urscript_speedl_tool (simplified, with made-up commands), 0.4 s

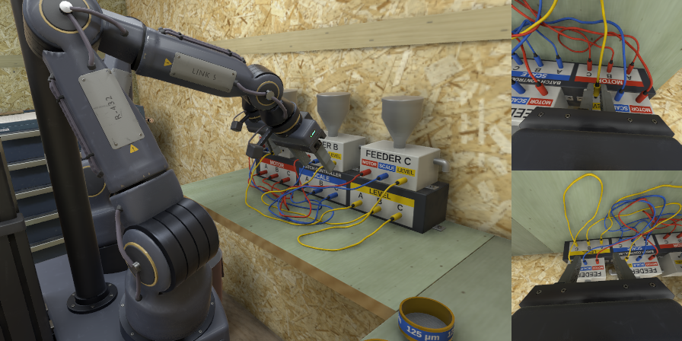R 119 223 757, 51 76 39, -61 0 79, 59. L 43 274 1087, 34 91 25, -61 1 79, 12. Base. Camera 1180, -1 30 96, 100 5 0

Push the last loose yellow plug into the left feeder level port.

right: speedl(in_tool([0.000, 0.000, 0.000, 0.00, 0.00, 0.00]), a=5)
right: rq_move(117)
left: speedl(in_tool([-0.024, 0.001, 0.011, 0.00, -0.03, 0.00]), a=5)
left: rq_move(255)
set_base([0.000, 0.000, 0.000])
